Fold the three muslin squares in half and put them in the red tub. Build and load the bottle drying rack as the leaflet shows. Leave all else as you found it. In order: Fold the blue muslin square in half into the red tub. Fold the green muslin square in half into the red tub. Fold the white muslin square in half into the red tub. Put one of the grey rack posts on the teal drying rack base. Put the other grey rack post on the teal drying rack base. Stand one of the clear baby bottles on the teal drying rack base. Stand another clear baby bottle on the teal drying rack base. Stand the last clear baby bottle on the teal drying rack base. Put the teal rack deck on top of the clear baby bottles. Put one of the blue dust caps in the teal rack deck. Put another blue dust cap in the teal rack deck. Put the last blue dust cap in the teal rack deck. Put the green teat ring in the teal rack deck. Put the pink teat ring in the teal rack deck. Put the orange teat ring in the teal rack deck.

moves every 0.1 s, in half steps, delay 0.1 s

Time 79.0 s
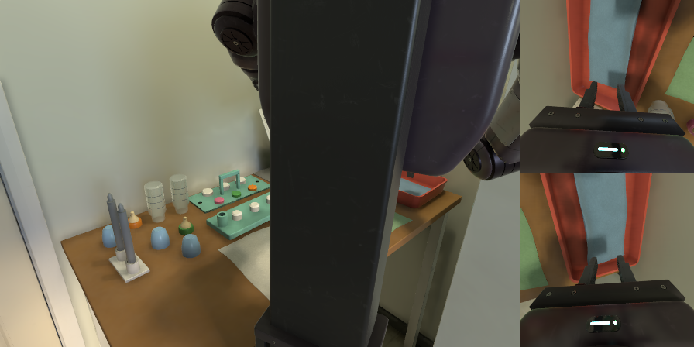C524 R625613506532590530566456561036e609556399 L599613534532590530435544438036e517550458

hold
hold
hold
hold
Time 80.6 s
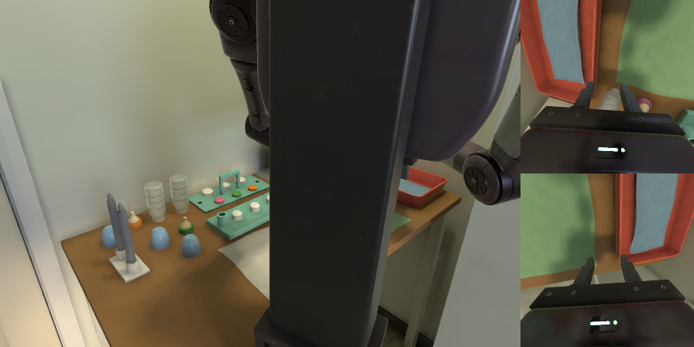C524 R602616481517597515574477564051e602562383 L576616511517597516427524436049e504558445

R442530437489502514500 L445530438487504516505
R443532439489502514500 L447534440487504516500
R447534442487504514504 L450536445487502514500
R453538450489504512500 L457536450489502512500
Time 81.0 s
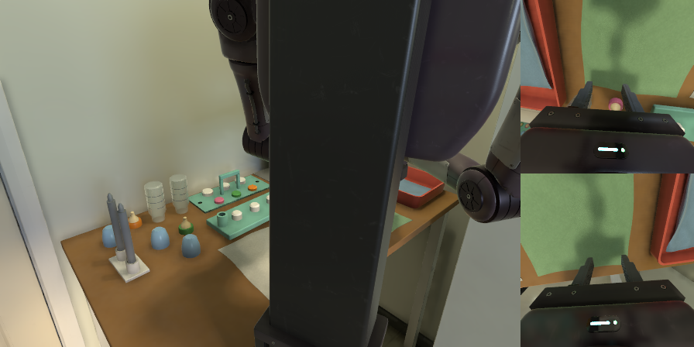C524 R589623468507600506577491564055e595566375 L564623498507600506424509436054e503563437

R461538459492502511500 L463536460492502511500
R472534470494502509500 L474534470492502509500
R480530478495500505500 L480532478494502507503
R489526485 L490526488
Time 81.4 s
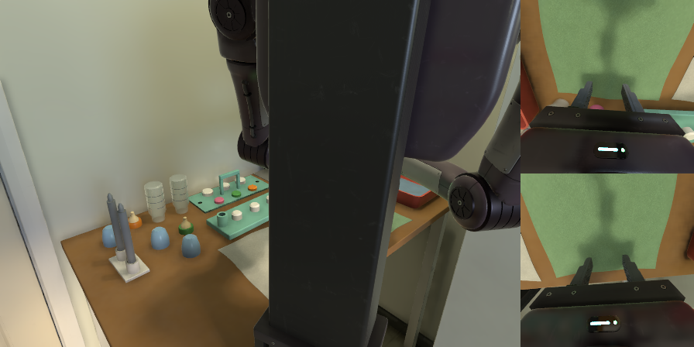C524 R582631461501600500578499563055e591567371 L557631491500600500422500437054e500564434

R497520493500500502500 L497520493
R500512498 L499512496
R500506498 L500506498
R500502498
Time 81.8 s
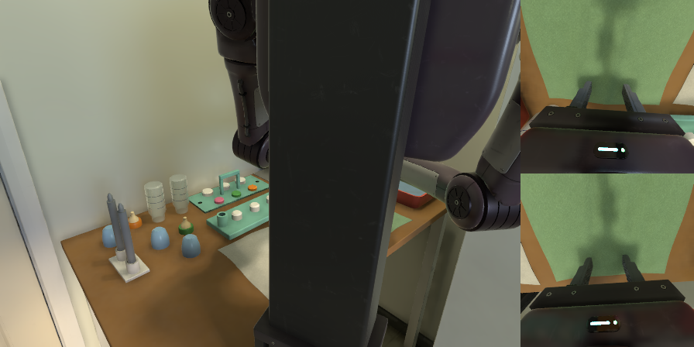C524 R582635461500600500578500563055e590566371 L557635491500600500422500437057e498564435

hold
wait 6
R500500498 L500500498
R500504498 L502502498
R502506498 L502504498
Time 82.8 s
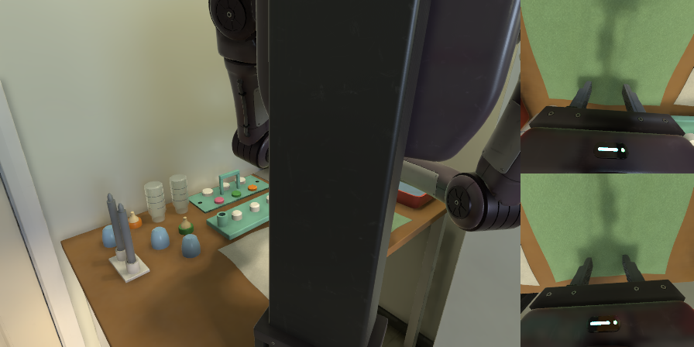C524 R582635461500600500578500563055e590566371 L557635491500600500422500437057e498564436

R502506498 L500506498498500500500
R500506498 L500506498
R500504498 L500504498
hold
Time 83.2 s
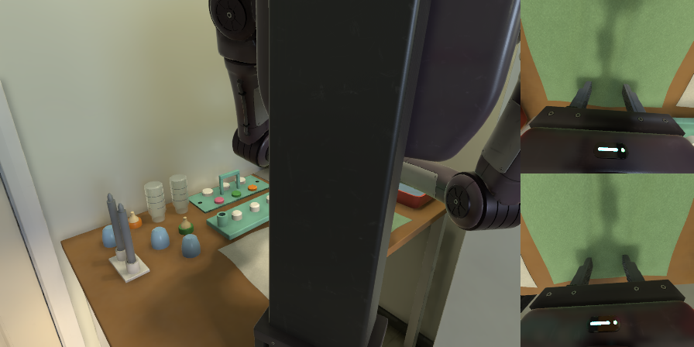C524 R582637461500600500578500563055e590566372 L557637491500600499422500437057e498563436

hold
R500498498500500498500
hold
hold
